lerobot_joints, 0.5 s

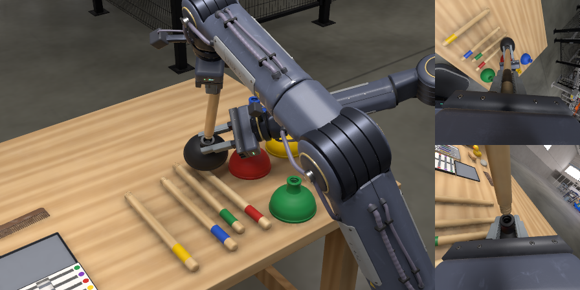R joints 18 62 50 80 58 -6 22, 712 17 127, 71 63 -30, 67 -49 56, 28. L joints -18 26 1 50 -4 80 53, 584 115 370, 40 -38 -84, 51 -66 55, 21. Torso joints 406. Camera -97 790 869, 59 -59 -56, -72 -69 -3
{"right_j1.pos": 18.4, "right_j2.pos": 62.0, "right_j3.pos": 50.3, "right_j4.pos": 80.0, "right_j5.pos": 57.7, "right_j6.pos": -5.8, "right_j7.pos": 21.8, "right_grip.pos": 26, "left_j1.pos": -17.5, "left_j2.pos": 26.4, "left_j3.pos": 0.6, "left_j4.pos": 50.2, "left_j5.pos": -3.6, "left_j6.pos": 79.7, "left_j7.pos": 52.8, "left_grip.pos": 19, "t1.pos": 406.1}

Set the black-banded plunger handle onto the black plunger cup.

{"right_j1.pos": 18.5, "right_j2.pos": 62.3, "right_j3.pos": 50.5, "right_j4.pos": 80.0, "right_j5.pos": 57.4, "right_j6.pos": -5.9, "right_j7.pos": 21.8, "right_grip.pos": 24, "left_j1.pos": -17.1, "left_j2.pos": 26.9, "left_j3.pos": 0.6, "left_j4.pos": 51.8, "left_j5.pos": -3.4, "left_j6.pos": 77.4, "left_j7.pos": 52.5, "left_grip.pos": 10, "t1.pos": 406.1}
